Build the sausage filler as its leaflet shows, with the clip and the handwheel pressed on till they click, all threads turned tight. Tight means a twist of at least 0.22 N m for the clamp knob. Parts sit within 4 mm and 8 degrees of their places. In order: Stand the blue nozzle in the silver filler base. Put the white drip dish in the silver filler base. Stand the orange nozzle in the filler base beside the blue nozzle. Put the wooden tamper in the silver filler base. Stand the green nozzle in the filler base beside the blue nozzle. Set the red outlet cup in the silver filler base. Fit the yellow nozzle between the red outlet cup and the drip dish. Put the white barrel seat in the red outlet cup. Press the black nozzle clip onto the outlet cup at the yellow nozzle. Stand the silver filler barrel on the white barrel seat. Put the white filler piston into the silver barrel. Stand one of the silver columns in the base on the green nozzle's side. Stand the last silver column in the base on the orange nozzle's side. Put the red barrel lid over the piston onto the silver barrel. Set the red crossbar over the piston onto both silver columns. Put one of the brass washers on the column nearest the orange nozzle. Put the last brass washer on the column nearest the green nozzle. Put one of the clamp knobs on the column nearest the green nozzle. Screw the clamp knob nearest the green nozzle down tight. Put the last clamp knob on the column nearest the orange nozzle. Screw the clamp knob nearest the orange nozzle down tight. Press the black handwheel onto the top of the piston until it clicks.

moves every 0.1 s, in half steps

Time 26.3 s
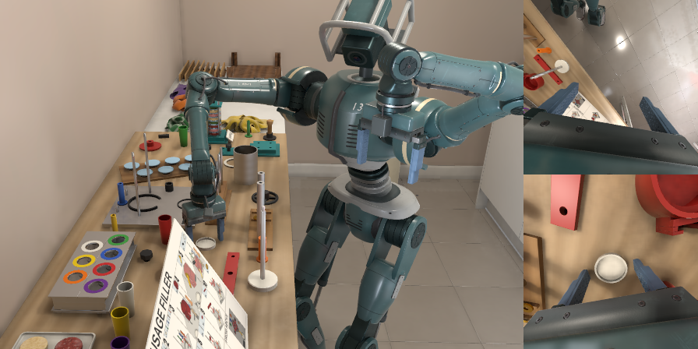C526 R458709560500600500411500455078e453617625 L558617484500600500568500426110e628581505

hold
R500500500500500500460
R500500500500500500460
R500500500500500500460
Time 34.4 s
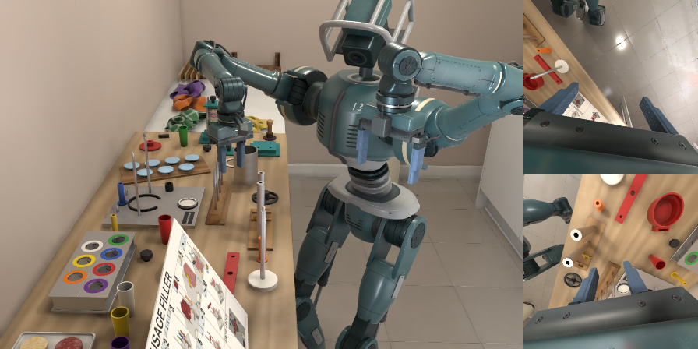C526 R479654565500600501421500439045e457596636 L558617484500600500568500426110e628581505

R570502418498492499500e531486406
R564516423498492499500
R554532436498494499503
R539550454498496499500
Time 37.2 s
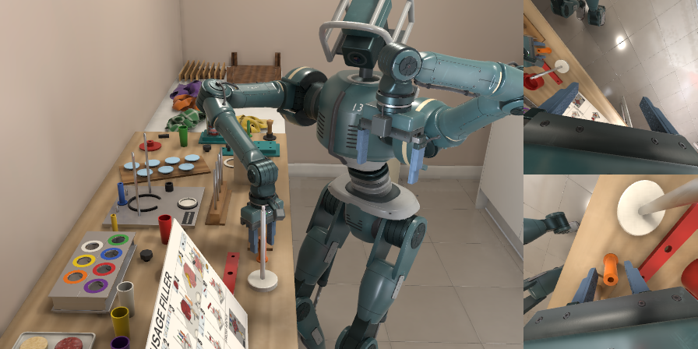C526 R498700543500600500425500434048e464616603 L558617484500600500568500426110e628581505

R500498500500500500460
R500500500500500500460
R500500500500500500461
hold
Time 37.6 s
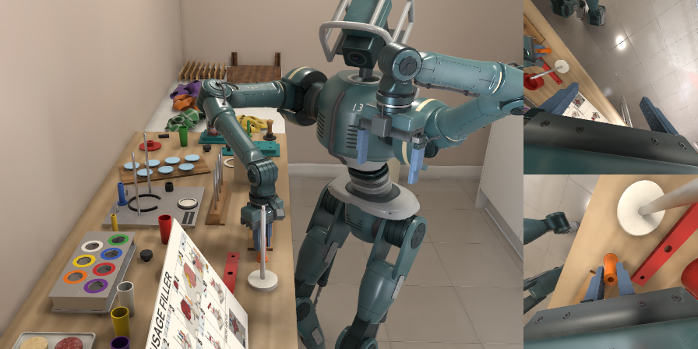C526 R498700543500600500425500434020e464616603 L558617484500600500568500426110e628581505

hold
hold
hold
R500484500
R498462499
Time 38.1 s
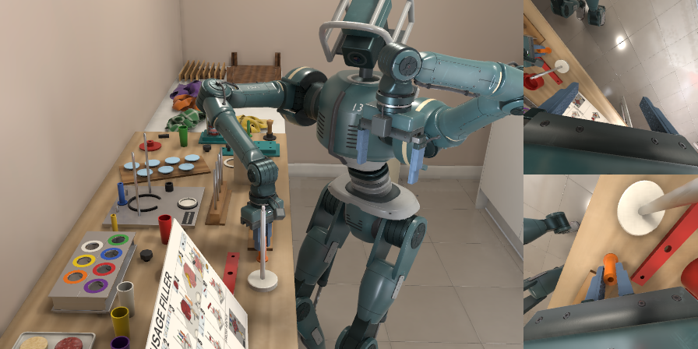C526 R498699543500600500425500434019e464616603 L558617484500600500568500426110e628581505

R498434499
R500414500
R499400502e504444518
R498394503
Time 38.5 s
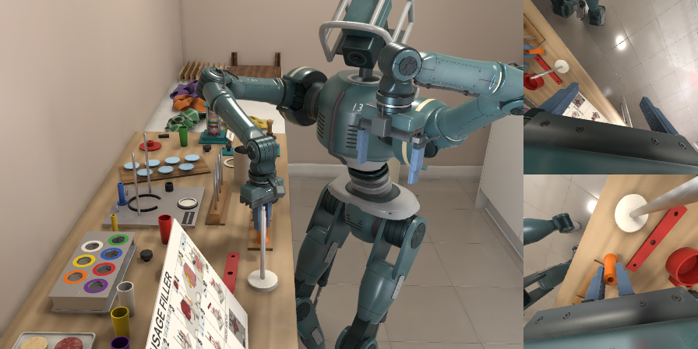C526 R498682543500600499425499434019e464606607 L558617484500600500568500426110e628581505

R490394507
R479398515502498501500
R465402524500496500500
R452416535500496500500
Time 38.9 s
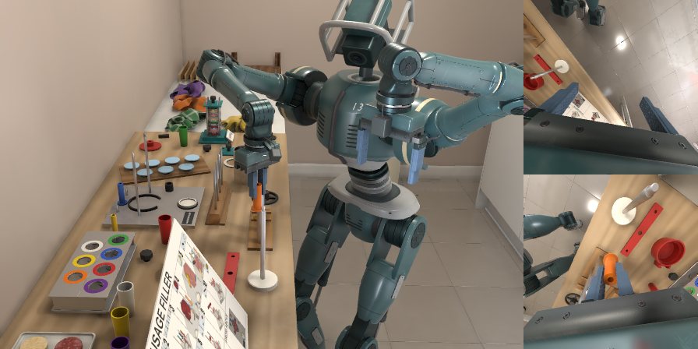C526 R494660546500600499426499433019e463597615 L559617484500600500568500426110e628581505

R436446547500496500500
R423474558502494501500e474498576
R416496565502494501500e474508580
R416506565503494500500e474516580
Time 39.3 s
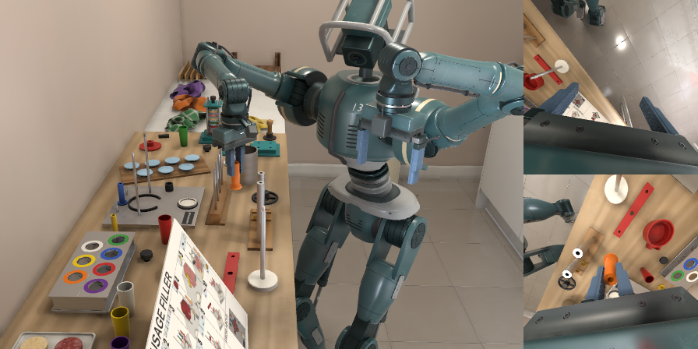C526 R478652558500600499429499430019e458596631 L558617484500600500568500426110e628581505

R414510566500494500500e477522579
R414512566500492500500e482524579
R414512566502494501500
R414508563502494501500
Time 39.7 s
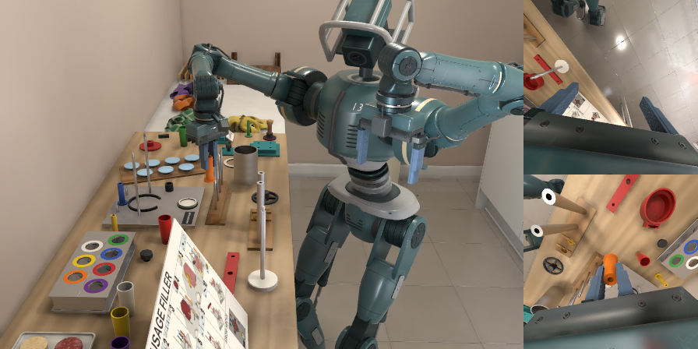C526 R460654572500600499432500426019e454601647 L558617484500600500568500426110e628581505

R413510565500494500500
R416510565500494500500
R414510566502494501500
R413510565502494501500e505516548
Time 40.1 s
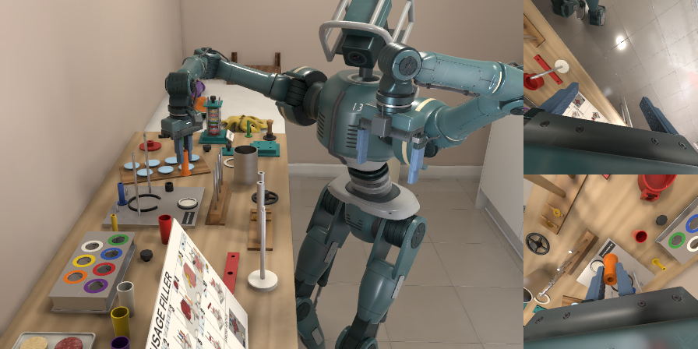C526 R441656586500600500436500423019e453607661 L558617484500600500568500426110e628581505

R414510563500494500500e506510542
R414508563500492500500
R416510565502492501500
R414510566502494501500
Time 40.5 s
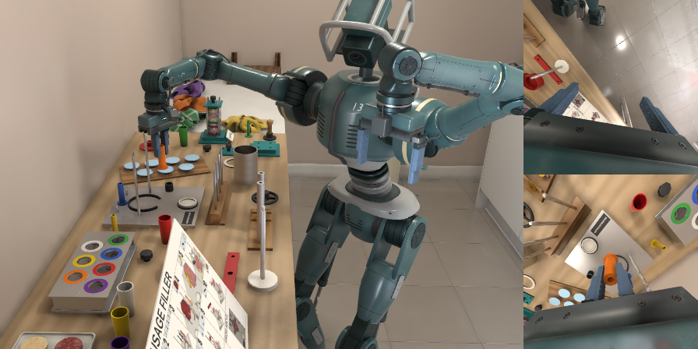C526 R422659600500600500440500420019e454610668 L558617484500600500568500426110e628581505

R413510565500494500500
R414510563500494500500
R414510566502494501500
R416510565502492501500
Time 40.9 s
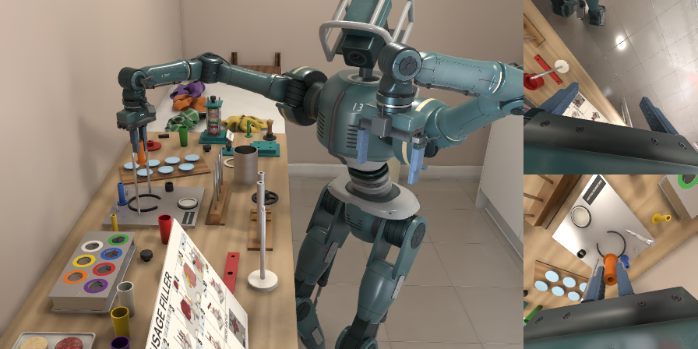C526 R404661615501600500444500417019e454613670 L558617484500600500568500426110e628581505

R419518560502492501500
R427528553499494502500
R446554540499496502500
R469578522e493524490
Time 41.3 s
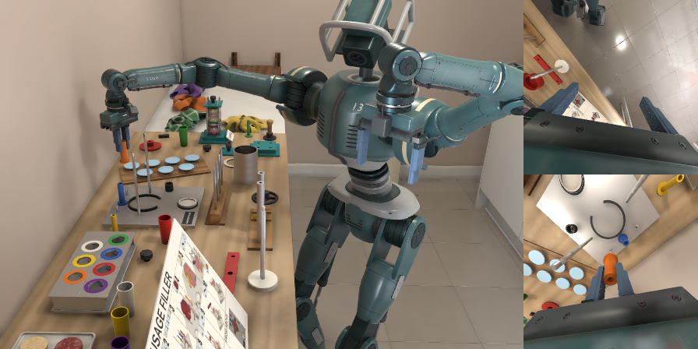C526 R389668626501600499447500415019e452616666 L558617484500600500568500426110e628581505

R487590508e495522494
R497588500e494526495
R501566498
R501542498
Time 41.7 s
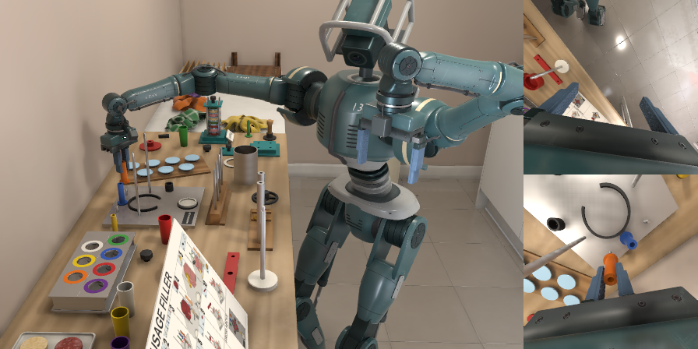C526 R387685627500600500447500415019e452622665 L558617484500600500568500426110e628581505

R501520498500500500500
R500510500
hold
hold
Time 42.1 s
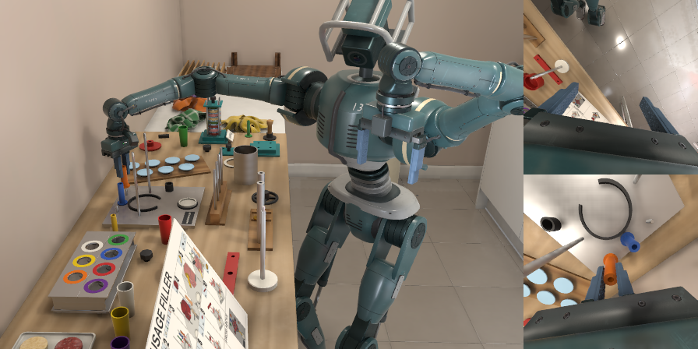C526 R387688627500600500447500415019e451623665 L558617484500600500568500426110e628581505

hold
hold
R501500498
hold
R500500500
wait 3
R500502500
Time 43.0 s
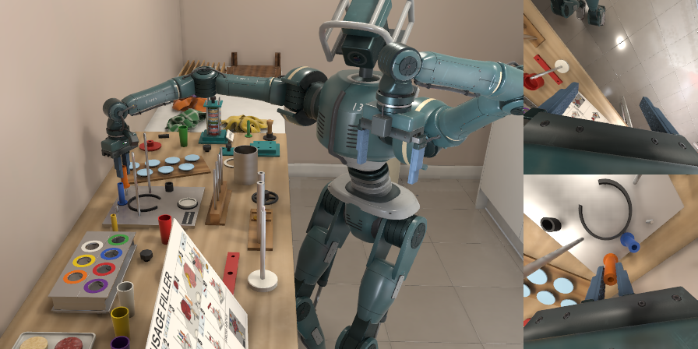C526 R387688627500600500447500415019e451623665 L558617484500600500568500426110e628581505

R502506501
R503510502499500502500
R502510504
R500510503
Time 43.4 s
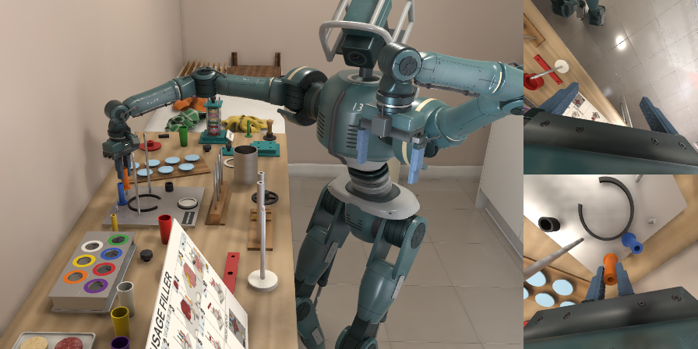C526 R388690628499600500447499415019e452623666 L558617484500600500568500426110e628581505

R500510500
R500510500
R500510500
R500510500
